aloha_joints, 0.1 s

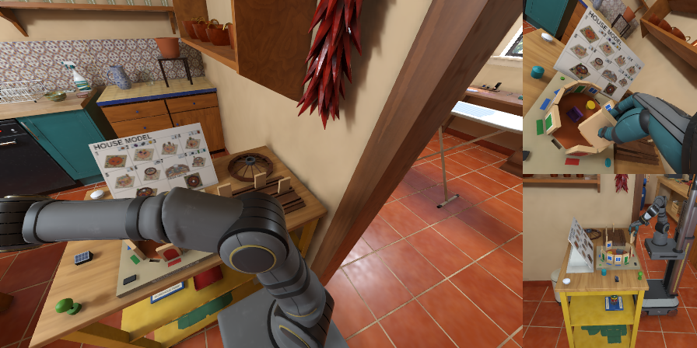R joints -33 18 32 78 -48 87 93, 382 318 224, 2 -1 -100, 90 -44 2, 7, tips 13 32 105, 18 53 106, 3 51 106. Torso joints 472. Base. Camera 16 123 613, 68 -33 -65, -43 -90 0
[-0.574, 0.308, 0.566, 1.367, -0.832, 1.527, 1.617, 0.09, 0.013, 0.032, 0.105, 0.018, 0.053, 0.106, 0.003, 0.051, 0.106, 0.472, 0.000, 0.000, 0.000]

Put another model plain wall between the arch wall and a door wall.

[-0.622, 0.393, 0.555, 1.418, -0.877, 1.472, 1.747, 0.00, 0.012, 0.046, 0.100, 0.018, 0.046, 0.105, 0.003, 0.044, 0.102, 0.472, 0.000, 0.000, 0.000]
